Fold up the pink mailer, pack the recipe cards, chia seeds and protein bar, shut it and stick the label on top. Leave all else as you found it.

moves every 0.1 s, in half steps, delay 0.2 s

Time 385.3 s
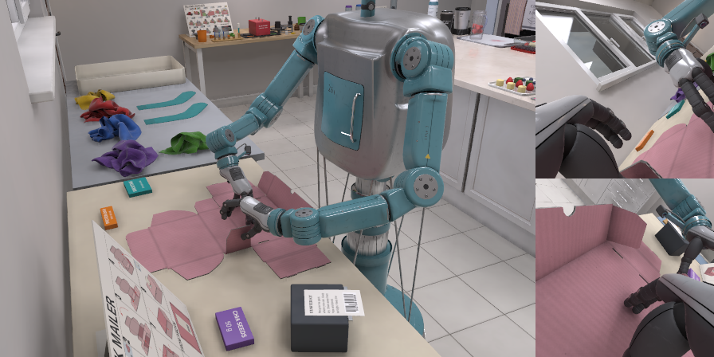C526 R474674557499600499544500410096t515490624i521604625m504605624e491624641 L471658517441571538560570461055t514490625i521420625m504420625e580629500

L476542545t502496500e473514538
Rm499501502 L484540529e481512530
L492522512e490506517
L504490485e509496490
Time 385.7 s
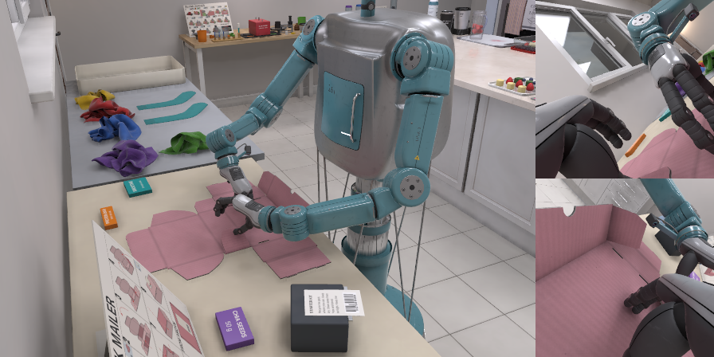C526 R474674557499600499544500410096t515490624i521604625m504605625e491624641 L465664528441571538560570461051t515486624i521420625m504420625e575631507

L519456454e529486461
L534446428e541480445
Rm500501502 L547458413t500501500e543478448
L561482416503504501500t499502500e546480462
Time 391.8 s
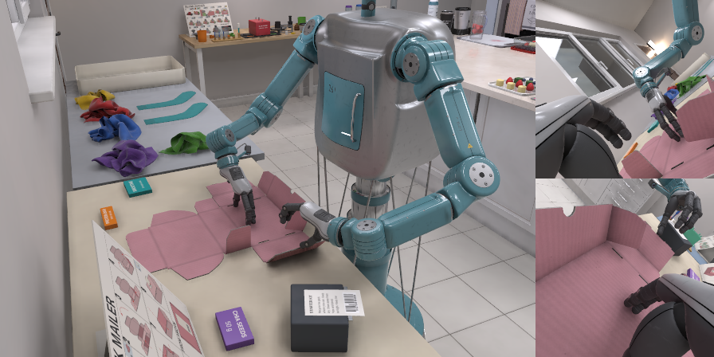C526 R474674557499600499544500410096t515490624i521604625m504605625e491624641 L508654499449572546552569451058t513494624i521420625m504420625e605620490

hold
Lt504504501
Lt503508501
Lt502510502
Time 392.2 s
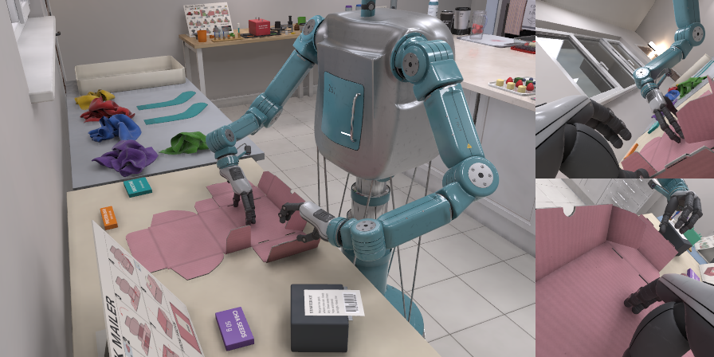C526 R474674557499600499544500410096t515490624i521604625m504605625e491624641 L508654500448571547552570451041t518477623i521420625m504420625e605620490

L506512489t502512502
Rm499502501 L519516463504500500500t501513501
L525530452t502512501
Rm499502502 L520546452t499504500
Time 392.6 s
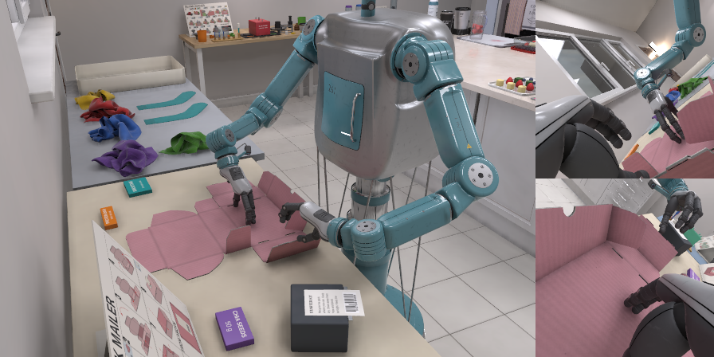C526 R474674557499600499544500410096t515490624i521604625m504605625e491624641 L508654499448571547552570452045t517480624i521420625m504420625e605620490

L512564468t497499500
L503574488t497496500
Rm499502502 L497558499
L498530501
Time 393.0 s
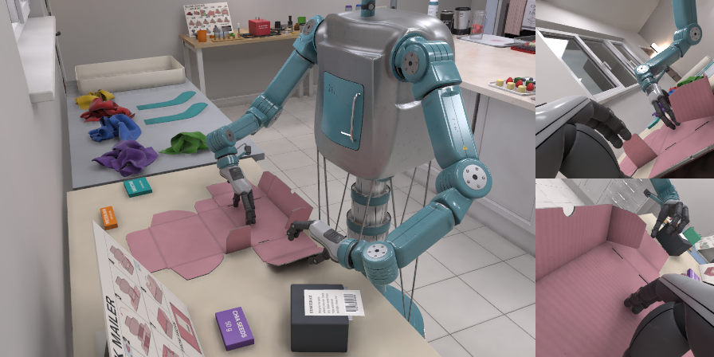C526 R474674557499600499544500410096t515490624i521604625m504604625e491624641 L513663491448570549552572453055t517490625i521420625m504420625e601622491

L491512515t499502500
Rm500501501 L480506538t499504500m500501500e509508511
R503526503 L473492553t499510500i500497501m500497500e518508512
R504526500 L475474553t499507500i500501501m500501500e524502509
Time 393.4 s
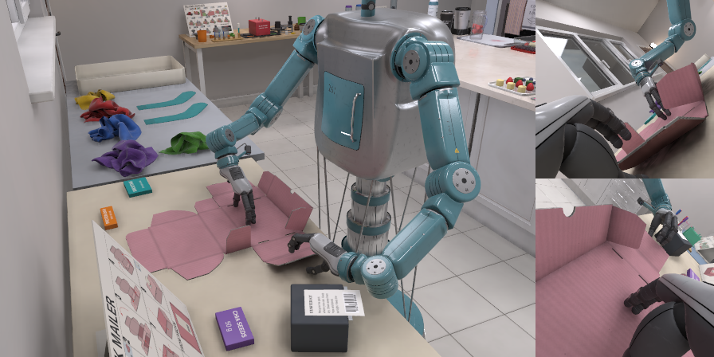C526 R474674557499600499544500410096t515490624i521604625m504604626e491624641 L513669491448570549552572453047t516482625i521420625m504420625e597624493

R506526499 L476452545t500512499i500496500m500496500e525496502
L478436540501504502500t500502500i500500499m500499500
R503526503m499504501 L476430544501508502500t501506500i500494500m500493500
Rm499505501 L474430549500512500500i500497500m500496500
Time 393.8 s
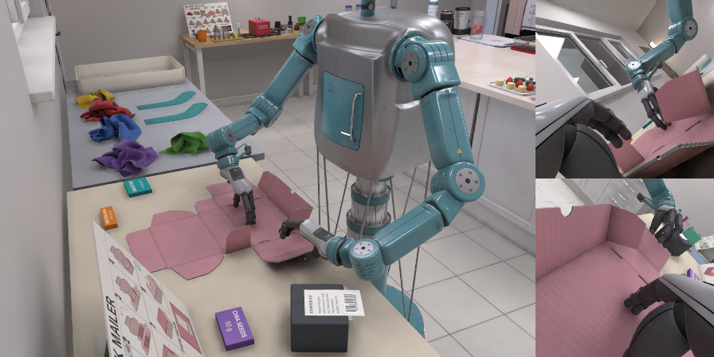C526 R474674556499600499544500410096t515490624i521604625m504602625e491624641 L507664502448570549552571453056t514490624i521419626m504419625e601624494

Rm499506501 L469434558502516499500t501505500i500493500m500493500
Rm499507501 L467440567503518501500t501506500i500492500m500493500
Rm499508501 L463452575503518501500t502505500m500494500e463500490
L461464581500518500500
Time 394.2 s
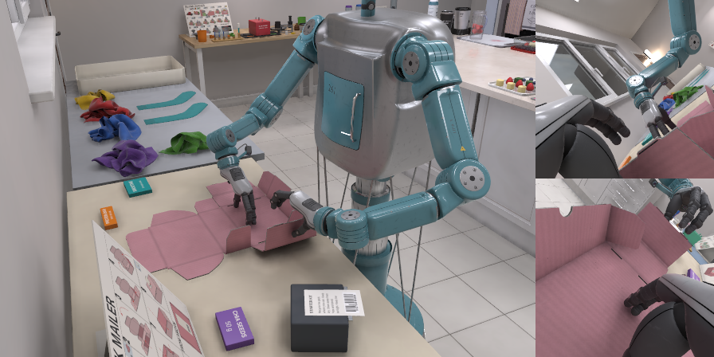C526 R474674556498600499544500410096t515490624i521604625m504601625e491624640 L503650512452571552548571448071t514499624i521414626m504413625e601622492

Rm499509501 L460480581500514500500t503499501
L459496580t503498501
Rm499510501 L463512574t502497501
L467524563t501498500
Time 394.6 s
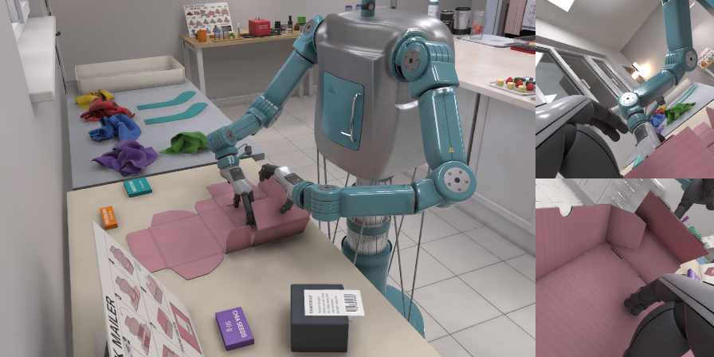C526 R474674556498600499544500410096t515490624i521604625m504601625e491624640 L496641529459571558541571443082t515504624i521407626m504407625e593623491

Rm498511501 L477524543t501498500
Lt501502500
L508506479t500497500i500502500m500502500
Rm498512500 L527506438t500495500i500503500
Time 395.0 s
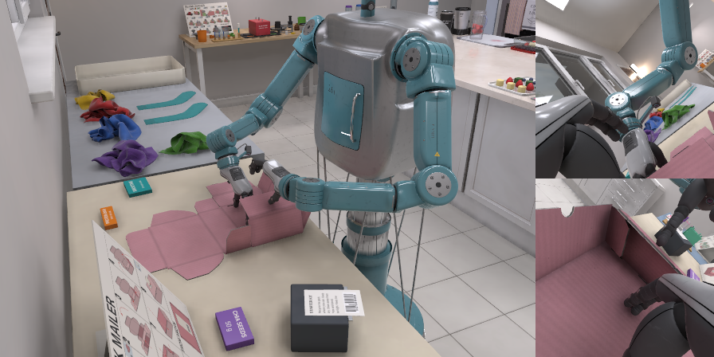C526 R474674556498600499544500410096t515490624i521604625m504602625e491624640 L489644542459571558541571442079t516501625i521407626m504407625e586627496

R502528505m498512499 L539510410t500487500i499509500m500505499
R501528508m498512499 L544510402t500479499i499516500m500510499e535478471
R500528511m498512499 L542502403502496499500t500479498i500516499m500510499e537474470
L542490403502492499500t501480496i500514498m500510499e542472472
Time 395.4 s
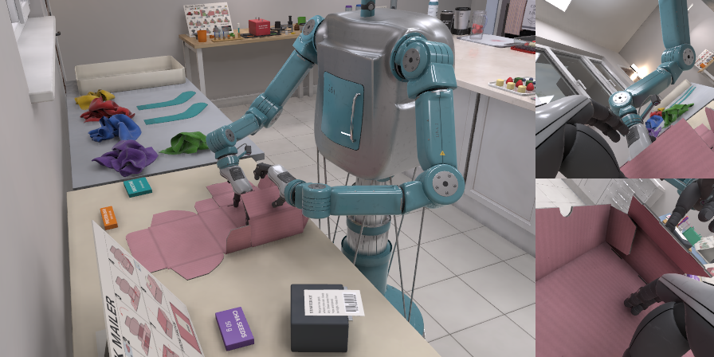C526 R474674557498600499544500410096t515490624i521604625m504603626e491624641 L494645533459570558541571443067t516492625i521411626m504410625e591625494

L541480405500486500500t499514500i501492500m500498501e549470476
L540472408500482500500i500488501m500495501e554468478
Rm498507500 L528476431500484500500
L513488466
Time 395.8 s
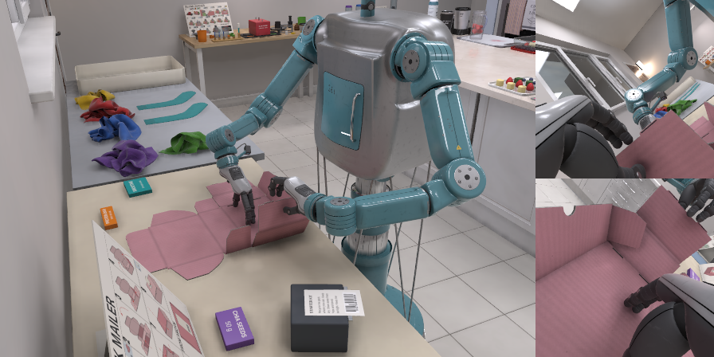C526 R473674558499600499544500410096t515490624i521604625m504606625e491624641 L503643513456570556544571445036t516474623i521426625m504420624e599620488

hold
Rm499506500
Rm499505501
R503518501t500506501i500497501m500499501 L497500499499502498500t500503500i500497500m500497500
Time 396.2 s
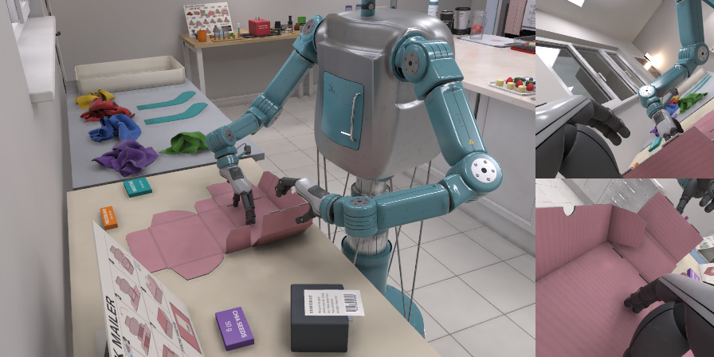C526 R473674558499600499544500410096t515490624i521604625m504606625e491624641 L507640504452570553548571449062t515492624i521415626m504415625e605616486

R503490501t500508501i500492501m500491501 L492486506490512493500
R502458504509500500500i500490500m500488500 L489472514482522488500
R505418517497504497500t500504500i500497499m501489500 L487462519476526485500
R514400536483506490500t500503500i500498499 L485464526475526483500t500504500i500496500m500496500
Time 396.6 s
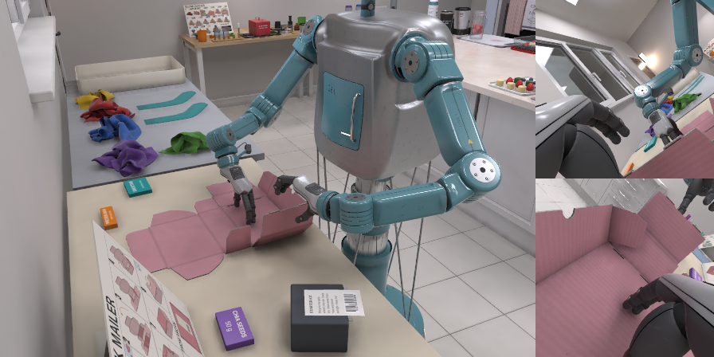C526 R474673558499600501544502410092t515495625i521600626m503604625e491624641 L506639505455572552547569445066t515494624i521413626m504413625e603615485

R522400549473506488500t500507500i500497500 L481470535475524483500t500509500i500491500m500491500
R527410556469506485500t501517501i500489501m500495500 L475480548472520482500t500513500i500486500m500486500
R533434564467504484500t500500499i501500500m500499500 L468494565470512481500t500512499i500491500m500488500
R539458572464504483500t500495499i500503500m500501500 L463504580468506482500i500494499
